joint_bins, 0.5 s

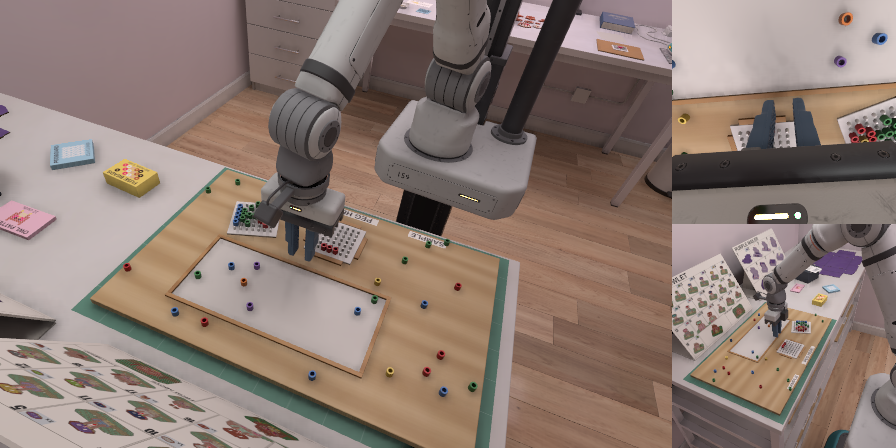R joints 12 28 107 0 45 -15, 556 -102 53, -1 0 -100, 6 -100 0, 18. Torso joints 410. Camera 944 99 528, -68 -26 -69, -43 90 8

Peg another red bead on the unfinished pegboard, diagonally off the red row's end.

134 169 50 128 165 122 42 128
